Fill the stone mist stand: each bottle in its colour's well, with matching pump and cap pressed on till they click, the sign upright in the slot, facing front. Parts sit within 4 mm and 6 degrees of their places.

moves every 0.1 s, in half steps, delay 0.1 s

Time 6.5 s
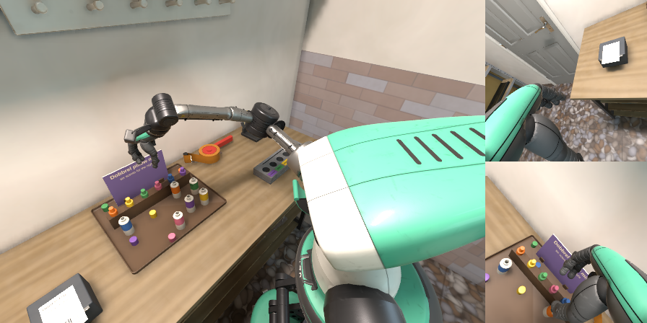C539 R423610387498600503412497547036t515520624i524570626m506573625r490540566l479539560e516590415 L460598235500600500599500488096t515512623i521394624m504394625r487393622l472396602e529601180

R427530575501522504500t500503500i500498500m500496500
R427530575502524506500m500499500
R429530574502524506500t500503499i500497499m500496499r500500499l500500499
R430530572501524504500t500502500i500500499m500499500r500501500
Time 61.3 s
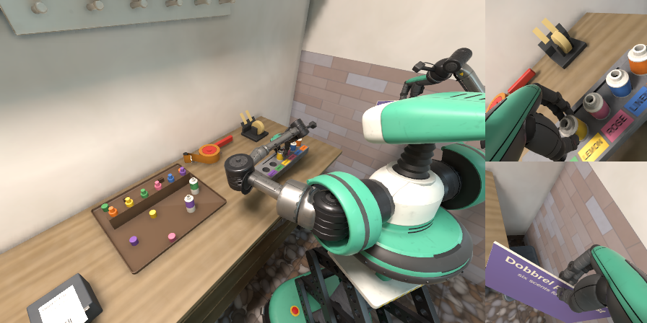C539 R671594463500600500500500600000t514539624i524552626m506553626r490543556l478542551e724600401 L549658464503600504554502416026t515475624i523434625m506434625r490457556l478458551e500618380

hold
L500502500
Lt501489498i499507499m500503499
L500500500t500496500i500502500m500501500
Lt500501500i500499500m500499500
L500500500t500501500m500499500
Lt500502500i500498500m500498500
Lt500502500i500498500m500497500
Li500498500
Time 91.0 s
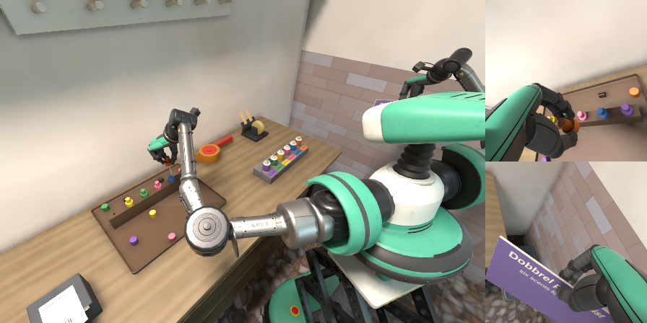C539 R671594463501600500500500600000t516539624i524553626m507552625r490543556l478542551e724600401 L439624407500600502593501464018t515470624i524438625m506437624r490457556l478458550e482606319

L596496561499518498500e493498534
L596494561501518497500e496498536
L596494561501518497500e496496542
L596498561501516497500e497500552
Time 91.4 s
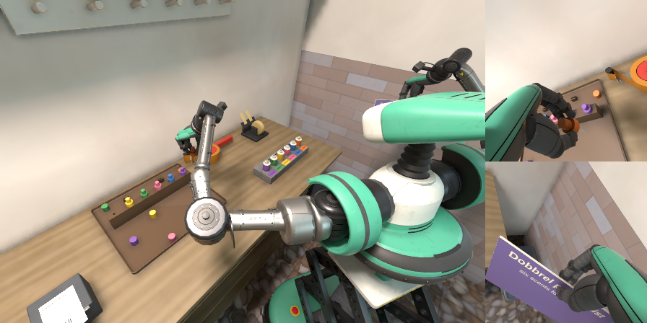C539 R671594463501600500500500600000t516539624i524553626m507552625r490543556l478542551e724600401 L460623420501600502588500453018t515470624i525438625m505437624r490457556l478458550e481606327

L596496561502516499500
L595498559502518499500
L595496559501518497500
L595498559499518498500
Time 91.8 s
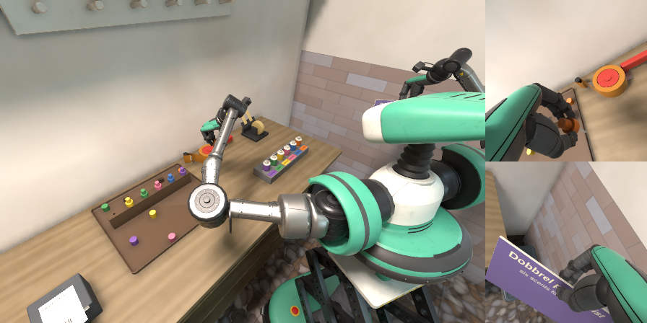C539 R671594463500600500500500600000t516539624i524553626m507552625r490543556l478542551e724600402 L481622433501600503581501442018t515470624i524438625m505437624r490457556l478458550e481606340

L594498562500516500500
L594500562502516499500e517494571
L595500559502518499500
L595500559502518499500
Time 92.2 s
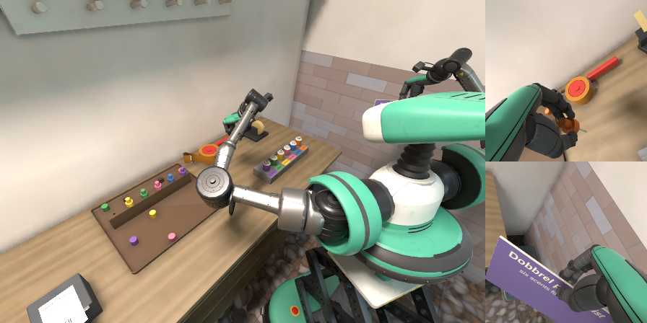C539 R671594463500600500500500600000t516539624i524553626m507552625r490543556l478542551e724600401 L504622448501600503572501431018t515470624i525438625m506437624r490457556l478458550e485606355

L595502559502518499500
L595502559502516499500t504479493
L595502559502516499500e540494571
L595502559502518499500e543492567
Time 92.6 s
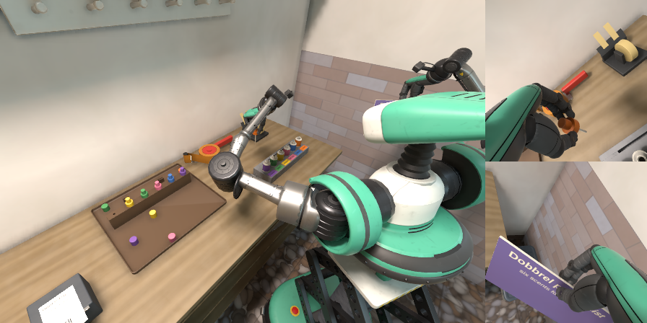C539 R671594463501600500500500600000t516539624i524553626m507552625r490543556l478542551e724600401 L522623459502600503565501424018t515470624i525437625m505437624r490457556l478458550e493606371

L595502559502518499500e549494565
L595504559502518499500e555496565
L595506559502518499500e558496560
L595508559504516499500e560496555
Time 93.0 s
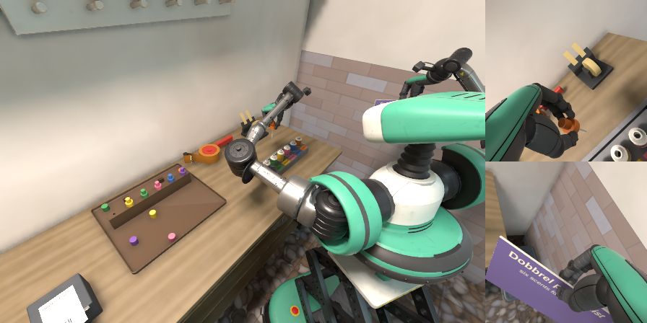C539 R671594463501600500500500600000t516539624i524553626m507552625r490543556l478542551e724600401 L545624474503600503552501415018t516470624i525437625m505437624r490457556l478458550e504604385

L594508560504516499500
L594510560502518499500
L595514559502516499500
L593522558504512499500
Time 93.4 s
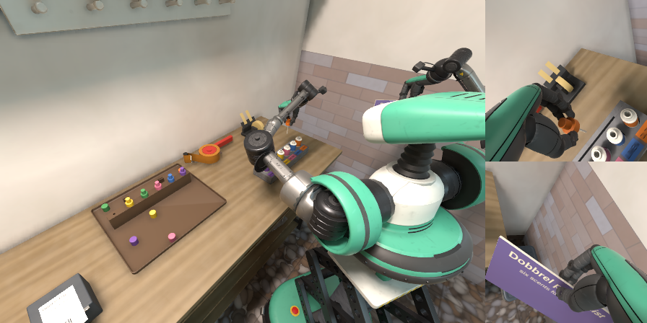C539 R671594463501600500500500600000t516539624i524553626m507552625r490543556l478542551e724600401 L563626485504600503543501410018t516470624i525437625m505437624r490457556l478458550e520604397

L585530555
L563540539502502499500e562506525
L536544523e534510511
L512530509
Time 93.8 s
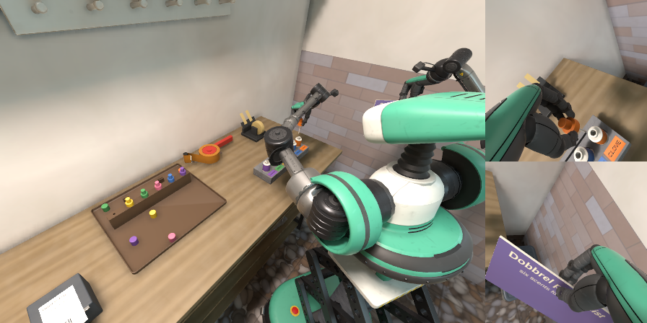C539 R672594463500600500500500600000t516539624i524553626m507552625r490543556l478542551e724600402 L577634494504600503540502409018t516470624i525437625m505437624r490457556l478458550e534605402

L501512502
hold
hold
hold
